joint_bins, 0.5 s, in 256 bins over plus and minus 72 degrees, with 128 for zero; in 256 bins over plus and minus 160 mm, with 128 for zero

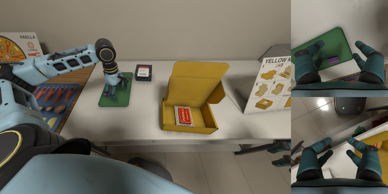R joints 111 107 -93 130 109 -100 -63, 299 -358 156, 0 24 -97, 0 97 24, 36, tips 19 -26 131, 19 26 131, -19 26 131, -19 -26 131. L joints 90 73 -84 121 94 -96 42, 398 286 112, -2 -1 -100, -100 9 2, 73, tips 18 45 131, 19 -44 131, -19 -45 131, -19 44 131. Torso joints 612. Base. Head 20 52. Camera 123 26 506, 58 22 -78, 35 -94 0

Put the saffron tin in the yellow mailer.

128 128 128 128 128 128 128 84 128 128 128 128 128 128 128 128 128 128 128 128 123 133 130 102 123 131 125 168 128 128 128 128 128 128 128 128 128 128 128 128 128 128 128 128 128 128
